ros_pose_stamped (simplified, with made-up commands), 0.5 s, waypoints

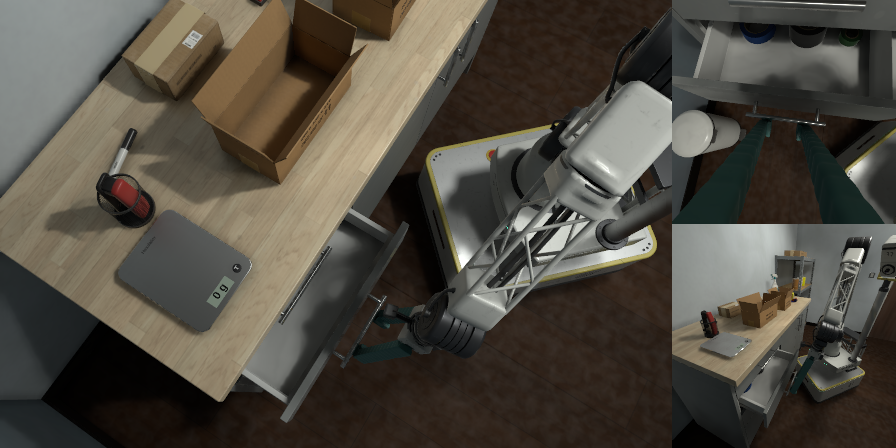R 669 336 26, 25 -11 -96, -69 -72 -10, 66. Camera 790 447 1377, -7 -29 -96, -98 22 0
pose: {position: {x: 0.6694, y: 0.3359, z: 0.0265}, orientation: {x: 0.918, y: -0.373, z: 0.136, w: 0.003}}
gripper: {position: 0.0659}

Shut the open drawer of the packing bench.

pose: {position: {x: 0.7458, y: 0.2589, z: 0.0238}, orientation: {x: 0.910, y: -0.368, z: 0.188, w: 0.026}}
